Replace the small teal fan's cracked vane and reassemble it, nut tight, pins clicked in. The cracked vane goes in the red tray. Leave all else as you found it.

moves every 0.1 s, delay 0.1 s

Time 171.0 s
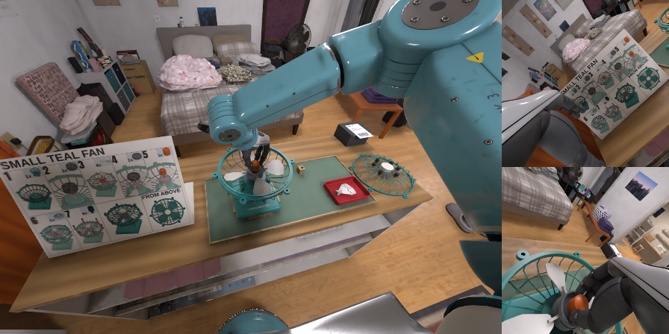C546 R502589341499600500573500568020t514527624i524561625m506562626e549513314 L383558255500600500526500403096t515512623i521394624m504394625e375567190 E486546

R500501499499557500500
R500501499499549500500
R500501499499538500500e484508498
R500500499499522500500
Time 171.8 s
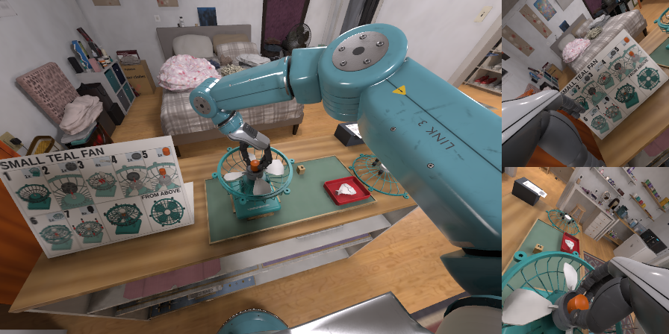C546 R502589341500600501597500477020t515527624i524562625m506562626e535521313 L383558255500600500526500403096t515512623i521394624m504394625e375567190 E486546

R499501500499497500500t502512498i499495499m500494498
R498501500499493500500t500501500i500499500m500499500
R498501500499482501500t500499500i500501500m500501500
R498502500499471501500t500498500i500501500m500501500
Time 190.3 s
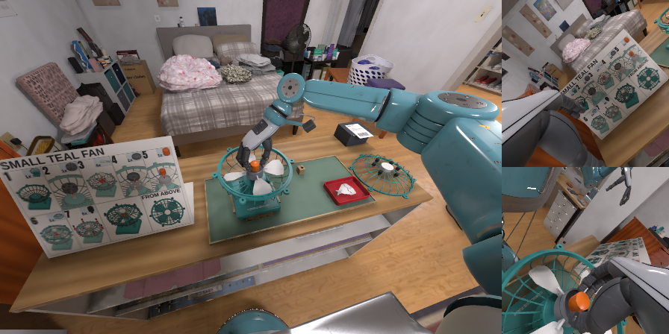C546 R502590341500600500413500450032t515523624i524571626m506571625e579541316 L383558255500600500526500403096t515512623i521394624m504394625e375567190 E486546

R499500501501442499500
R499499501501443499500e437491501
R499499500501443499500
R499499501502443499500e448486493
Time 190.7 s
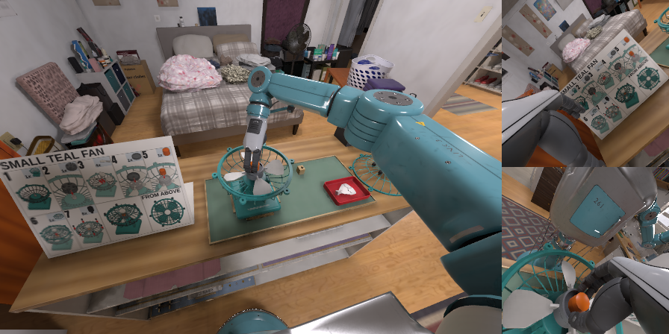C546 R502590341499600499478499402032t515523624i524571626m506571625e554540319 L383558255500600500526500403096t515512623i521394624m504394625e375567190 E486546

R499500501502451499500e461480492
R500498501502461499500e473478494
R501499501502476498500
R500499501501490499500
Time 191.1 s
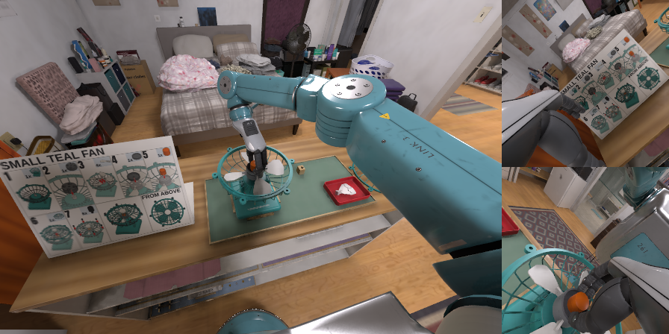C546 R501590341499600499547500412032t515523624i524571626m506571625e538534316 L383558255500600500526500403096t515512623i521394624m504394625e375567190 E486546

hold
hold
hold
R500500501501503500500t500503501i500495500m500495500
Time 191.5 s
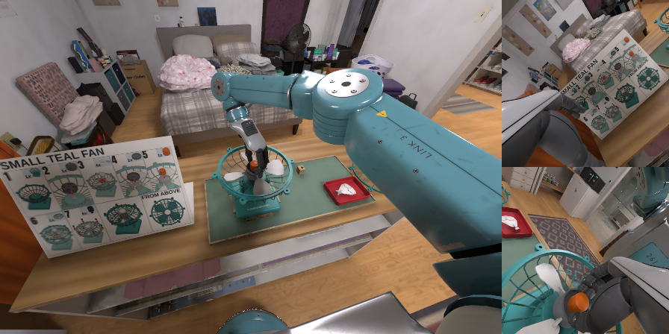C546 R501590341500600499554500416032t515523624i524571626m506571625e537533316 L383558255500600500526500403096t515512623i521394624m504394625e375567190 E486546

R501500501501507500500t500509501i500489500m500490500
R501500500500518500500t500511500i500487500m500488500
R501500500500529500500t500502499i500498499m500499499
R500501501500542500500t501506497i499498498m500498497e525500506
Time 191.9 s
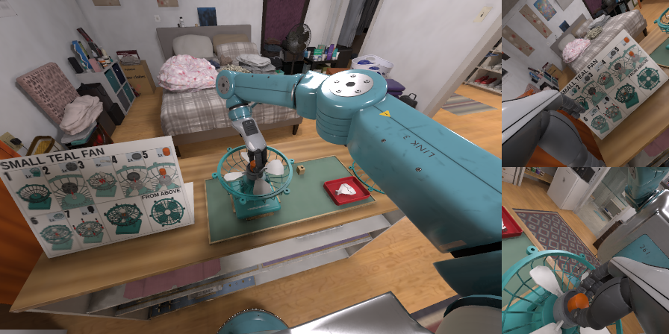C546 R501590341500600500539500408022t514528625i525564627m506565627e538533316 L383558255500600500526500403096t515512623i521394624m504394625e375567190 E486546

R500501502500552500500t503514495i498495497m500495496
R501500501500557500500t503518494i498491497m500491496e553495505
R501499500500558500500t502516495
R501499500500558500500t502516495i498489497m500490497e562489495
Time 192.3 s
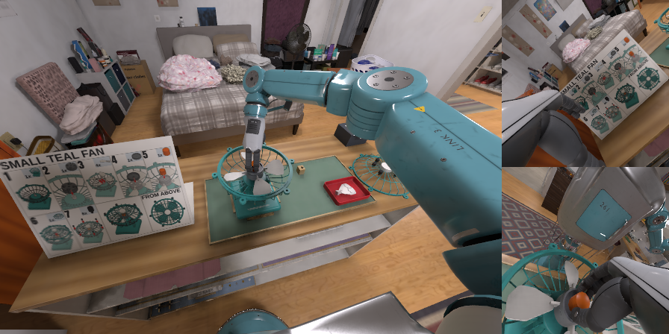C546 R502590341501600501467501406021t515530623i524565625m506566625e554533319 L383558255500600500526500403096t515512623i521394624m504394625e375567190 E486546

R501499500500558501500
R501499500500558501500e554482486
R501500501500557501500m499491497
R501500501500553501500e530470483 Le500499500
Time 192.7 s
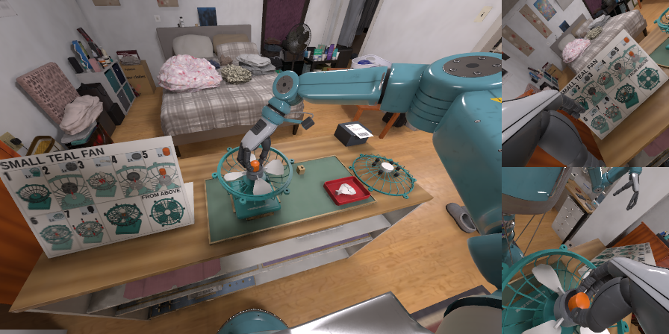C546 R502590341501600500408501461020t515530624i524565625m507565625e577527316 L383558255500600500526500403096t515512623i521394624m504394625e375567190 E486546

R500500500501548501500
R500500500501541501500
R500500501500530501500
R500500501500522500500
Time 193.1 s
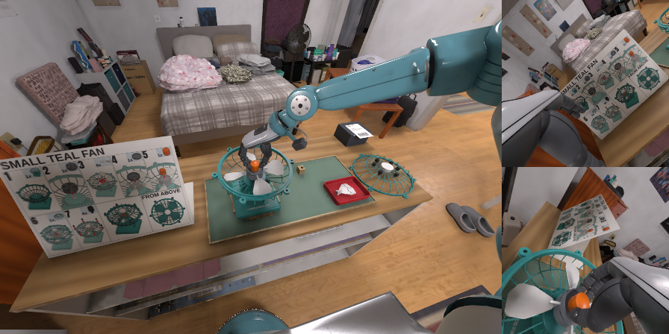C546 R502590341500600500403500524020t515529624i524565625m506565625e584513309 L383558255500600500526500403096t515512623i521394624m504394625e375567190 E486546

R501500501500519500500e478468490
R501500501500518500500e486480493
R501500501500518499500e493490496
R501500501500520499500e498498499
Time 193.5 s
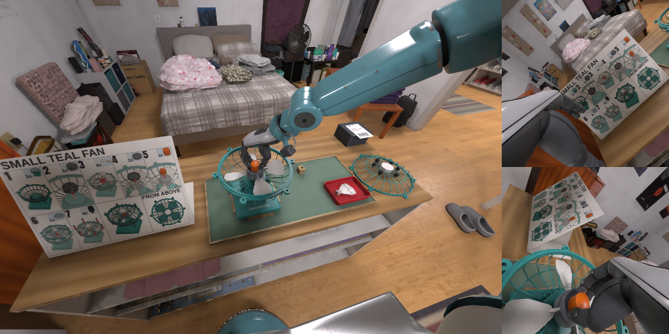C546 R502590341500600500413500549020t516529624i524565625m506564625e577500306 L383558255500600500526500403096t515512623i521394624m504394625e375567190 E486546

R501501500500527499500e507512505
R501500500500533500500e511525511
R501500501501538501500e506529514
R500500501501546500500e490528517
